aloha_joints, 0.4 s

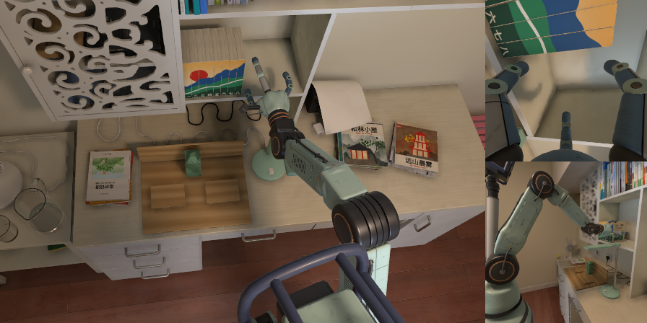R joints 1 15 106 15 -33 26, 690 -46 445, 98 -16 -14, 1 -62 79, 125, tips 0 -70 146, 63 34 146, -60 35 147. Torso joints 254. Base. Camera 33 375 1457, 38 -23 -90, -38 -92 8
[0.015, 0.265, 1.855, 0.260, -0.581, 0.457, 0.88, 0.000, -0.070, 0.146, 0.063, 0.034, 0.146, -0.060, 0.035, 0.147, 0.254, 0.000, 0.000, 0.000]

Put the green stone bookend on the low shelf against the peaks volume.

[-0.109, 0.082, 2.103, 0.501, -0.664, 0.467, 0.71, 0.000, -0.058, 0.146, 0.049, 0.028, 0.147, -0.049, 0.028, 0.147, 0.254, 0.000, 0.000, 0.000]
